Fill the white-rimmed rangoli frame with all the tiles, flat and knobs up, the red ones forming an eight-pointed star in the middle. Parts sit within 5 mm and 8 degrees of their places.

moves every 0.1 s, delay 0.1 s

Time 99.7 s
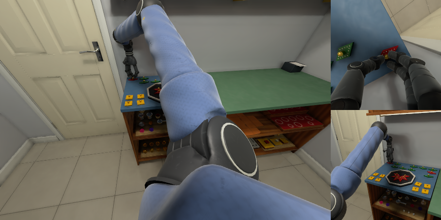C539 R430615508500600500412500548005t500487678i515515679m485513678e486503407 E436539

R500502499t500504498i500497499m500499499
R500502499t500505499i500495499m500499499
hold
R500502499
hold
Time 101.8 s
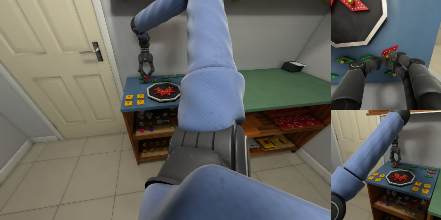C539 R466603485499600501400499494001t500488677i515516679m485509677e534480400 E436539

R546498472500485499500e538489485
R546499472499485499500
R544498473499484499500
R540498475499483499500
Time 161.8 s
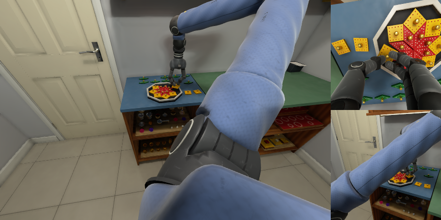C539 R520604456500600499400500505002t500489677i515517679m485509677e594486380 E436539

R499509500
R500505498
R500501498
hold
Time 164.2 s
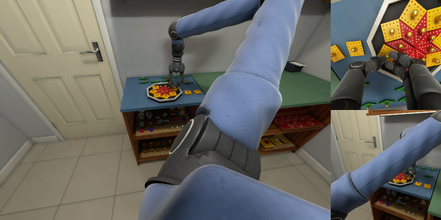C539 R519611457500600500401500514002t500489677i515517679m485509677e594490383 E436539

R500502498
R500501498
hold
hold
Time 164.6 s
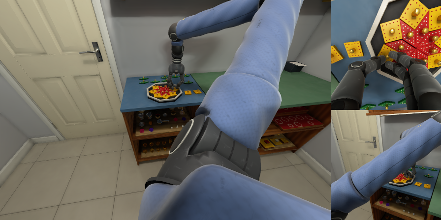C539 R519612457500600500401500514002t500489677i515517679m485509677e594491383 E436539

hold
Rt500501500i500497499
Rt500500501i500499500
Rt500498500i500502500m500502500
Rt500497500i500503500m500503500
Rt500496499i500504500m500505500
Rt500496500i500504500
Rt500496500i500504500m500503500
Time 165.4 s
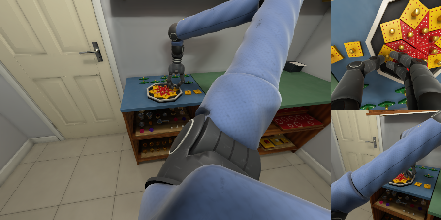C539 R519612456500600500401500514008t500485677i515519679m485513677e594491383 E436539

Rt500498500
R500498499i500503500
R500497499
R500494499t500496500i500502500m500504501
R500489499i500498500
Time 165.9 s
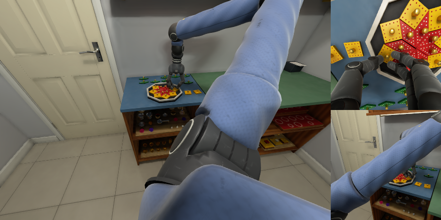C539 R519612456500600500401500514014t500483677i515523679m485515677e594491383 E436539

R504486498500502500500i500496500m500504501
R511484496500504500500
R525487493500505500500e511491485
R542494490500507500500m500501500e521491477
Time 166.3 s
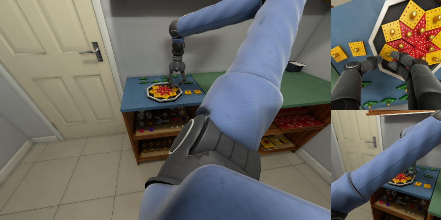C539 R521607456500600500401500517018t500479677i515521679m485519678e595488381 E436539

R549501488500509500500e524495476
R544508489500509500500e522500481
R532510492500507500500e514503489
R519508495500505500500
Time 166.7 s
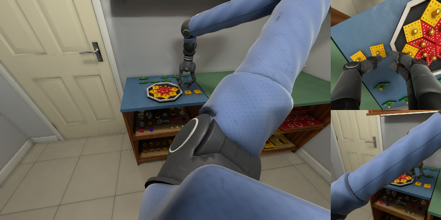C539 R539608452500600500404500528018t500479677i515520679m485519678e604485371 E436539

R508503497
hold
R500498499
hold
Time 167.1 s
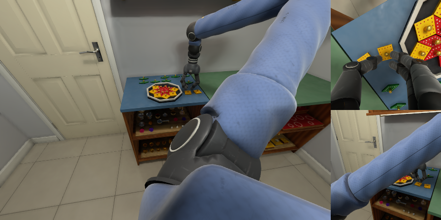C539 R544610451500600500405500532018t500479677i515520679m485519678e607485368 E436539

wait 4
R499499499
hold
hold
hold
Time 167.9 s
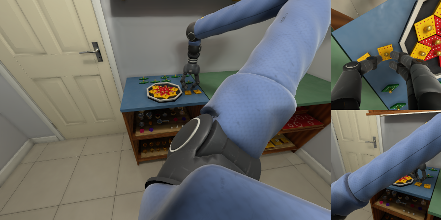C539 R544610451500600500405500532018t500479677i515520679m485519678e607485368 E436539

R500503499
R499509499t500504500i500495500m500495500
R499510499t500505500i500494500
R500508500t500505500i500494500m500495500
R500503499t500505500i500494500m500494500
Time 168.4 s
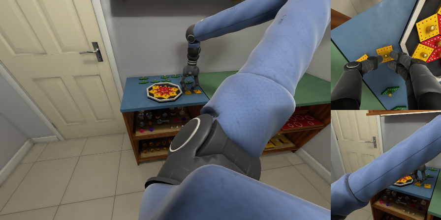C539 R543614451500600500405500532012t500482677i515516679m485516678e607487369 E436539

R500501499t500505500i500494500m500495500
R500500499t500499500i500498499m500494500
R500502499t500501499i500497498m500499499
R500503499t500504498i500495498m500498499
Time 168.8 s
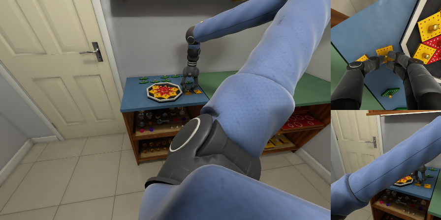C539 R543615451500600500405500532004t500485677i515513679m485510678e607487370 E436539

hold
R500503499
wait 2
R500496499
R500489499
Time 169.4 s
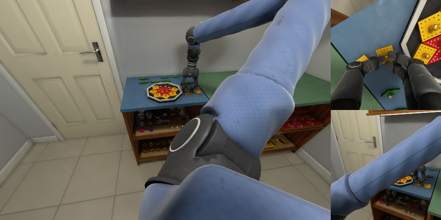C539 R543615452500600500405500532003t500485676i515513678m485509677e607488371 E436539

R496479501500499500500
R491473503500498500500
R481475508500497500500
R472482514500496500500
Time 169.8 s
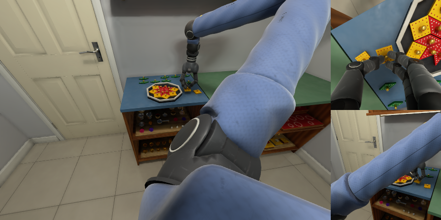C539 R541607453500600500405500531003t500485676i515513679m485509677e606485369 E436539

R461488522500495500500
R454493525500495500500
R452496525500495500500
R456498523500495500500e464511533
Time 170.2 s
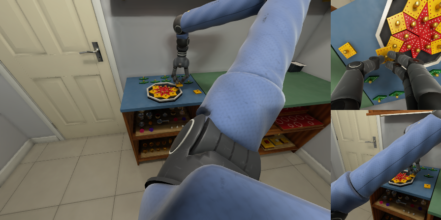C539 R524603462500600499403500524003t500485676i515513679m485509677e595486379 E436539

R466501518501495500500e466502523
R477505512501496500500e471495514
R487508506501497501500e482499509
R494509503
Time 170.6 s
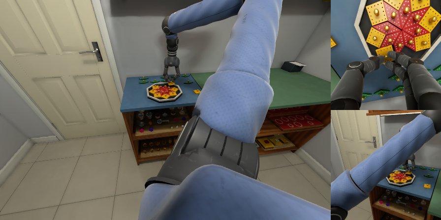C539 R511605469501600499402501518003t500485676i515513679m485509677e581486389 E436539

R498508501
R499505499
hold
R500499498
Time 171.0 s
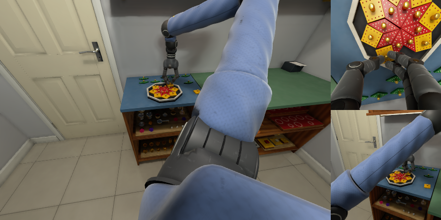C539 R510609470500600499401500517003t500485676i515513679m485509677e580487390 E436539

hold
R501499499
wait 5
R501498498
hold
hold
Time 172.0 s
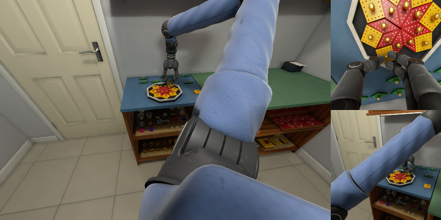C539 R510609470500600500401500517003t500485676i515513679m485509677e580488390 E436539

hold
R501499499500501500500
R501499499500502500500
R501502498
R500504498
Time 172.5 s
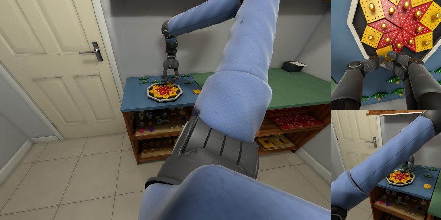C539 R510609470500600500402500518003t500485676i515513679m485509677e580488390 E436539

R500504498
R500503498
R501502498
R501501498
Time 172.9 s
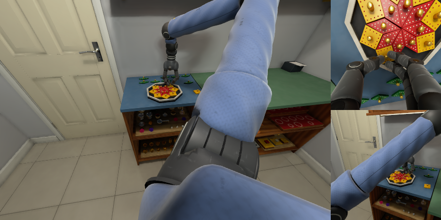C539 R510611469500600500402500519003t500485676i515513679m485509677e581489391 E436539

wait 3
Rt500502500i500497499
Rt500501500i500500501
Rt500498500i500502500m500502500
Rt500497500i500503500m500503500
Rt500496500i500505500m500505500
Ri500504500
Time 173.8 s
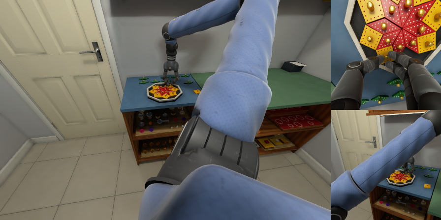C539 R510612469500600500402500519005t500484677i515514679m485510677e581490391 E436539

Rt500496500i500504500
hold
R500498498t500497500
R500497498i500502501
R500494499t500496500i500504500m500505500
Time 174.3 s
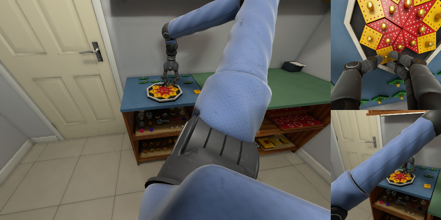C539 R510612469500600500402500519013t500480676i515518678m485514677e581490391 E436539

R500489499t500499500i500502499
R502485498i500501499m500505500
R506484497t500501500i500499500m500503501
R513487495t500501500
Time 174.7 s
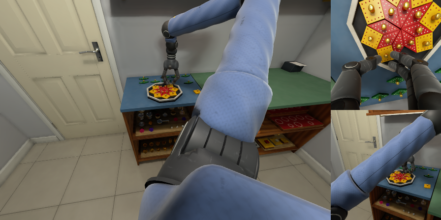C539 R510609469500600500402500519019t500478676i515520678m485518677e581488390 E436539

R521491493
R530494490
R539496488
R545498485e522491479
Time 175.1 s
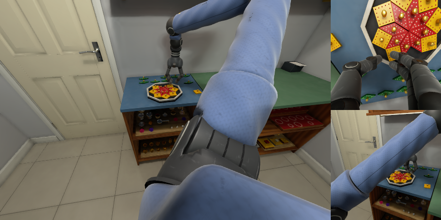C539 R519605467500600500402500519018t500479676i515520678m485520678e587485384 E436539

R549498484
R550498483
R551498484
R549499485500499499500
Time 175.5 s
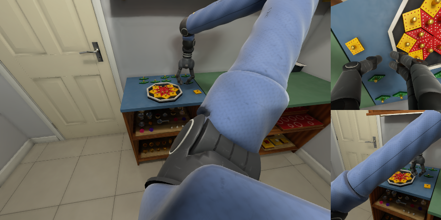C539 R538605461499600500402499519018t500479676i515519678m485520678e597480373 E436539

R544501486
R536505488
R527509491
R517511494
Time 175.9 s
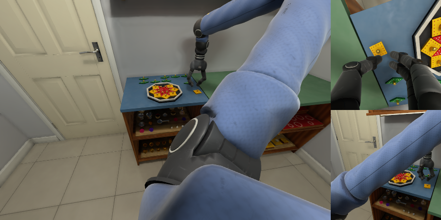C539 R557606455500600500402500518018t500479676i515519678m485520678e605478363 E436539

R509508496
R503503498
hold
hold
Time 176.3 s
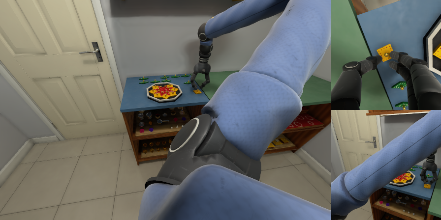C539 R562610454500600500402500518018t500479676i515519678m485520678e607478362 E436539

hold
R500499499
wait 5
R499498500
hold
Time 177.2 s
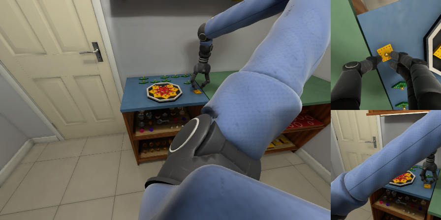C539 R562610454500600500402500518018t500479676i515519678m485520678e607478362 E436539

hold
hold
R500504499
R500509499t500504500i500495500m500495500
R500510499m500494500
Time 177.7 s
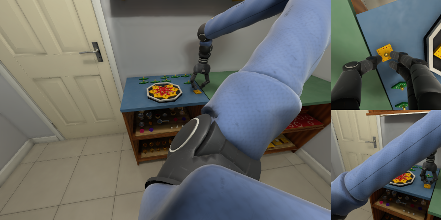C539 R562612454500600500402500518018t500479676i515519678m485520678e607479363 E436539

R500508499t500504501i500494500m500494500
R500504499t500504501i500494500m500494500
R500501499t500505500i500494500m500494500
R500500499t500503500i500499500m500494500
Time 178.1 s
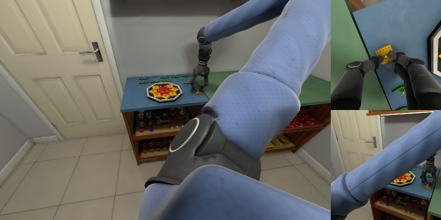C539 R561615454500600500402500518006t500484677i515513679m485512679e608481364 E436539

R500502499t500503499i500497499m500499499
Rt500504498i500496498m500499499
R499503499
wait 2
R500496499
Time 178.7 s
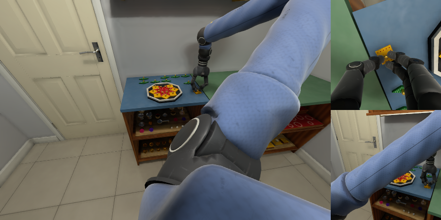C539 R562615454500600500402500518003t500485677i515513678m485509678e608481365 E436539

R499489499
R496479500501498500500
R491473501501495500500
R481475504500492500500
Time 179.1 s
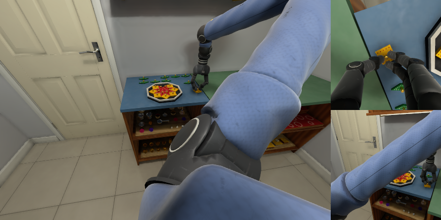C539 R561612454500600500401500517003t500485677i515513679m485509678e607479363 E436539

R472482507499490500500
R462488510500489500500
R454493512500488500500
R448496513500488500500e470505530
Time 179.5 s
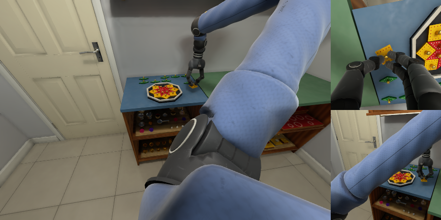C539 R550604457500600500400500503003t500485677i515513679m485509678e601476366 E436539

R446498514500488500500e468506531
R445498514500488501500e467508531
R445498514500488501500
R445499514501489501500
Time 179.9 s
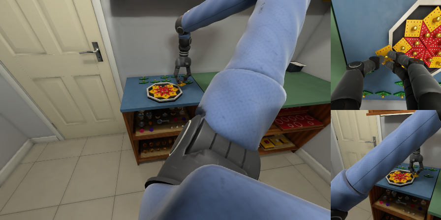C539 R525603464500600499401500483003t500485677i515513679m485509678e584477381 E436539

R446498514501488501500
R450498513501488501500
R456498512501488501500
R467501508500490501500
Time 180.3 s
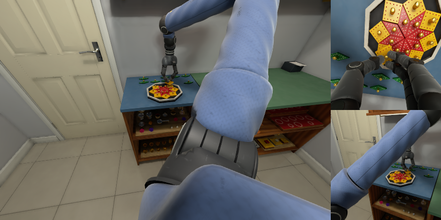C539 R503603470501600500406500467003t500485677i515513679m485509678e569479390 E436539

R477504505500491501500
R487509502501494501500
R494510501501496501500
R498509499
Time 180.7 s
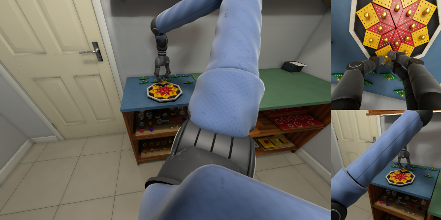C539 R495605473500600499410500457003t500485677i515513679m485509678e564481393 E436539

R499504499
R500501499
hold
hold
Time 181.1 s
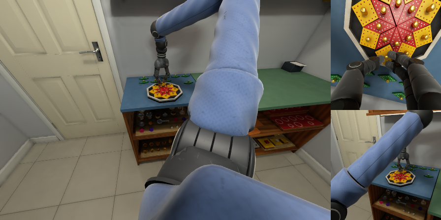C539 R494609473500600500411500455003t500485677i515513679m485509678e564482394 E436539

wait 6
R501498498
hold
R501498498
hold
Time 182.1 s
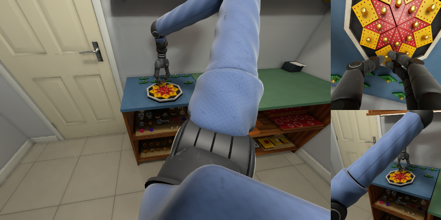C539 R494609473500600500411500455003t500485677i515513679m485509678e564483394 E436539

hold
R501498499500502500500
R502498499500504500500
hold
R501499498
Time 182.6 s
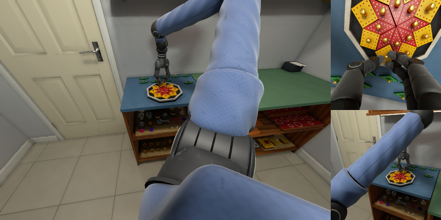C539 R494609473500600500409500458003t500485677i515513679m485509678e565483394 E436539

R500502498
R500504498
R500504498e496504504
R501503498
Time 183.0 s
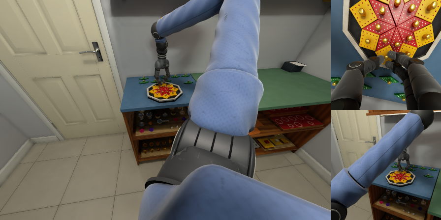C539 R494610473500600500409500458003t500485677i515513679m485509678e565484395 E436539

R501502498
R501501498
R500500498
hold
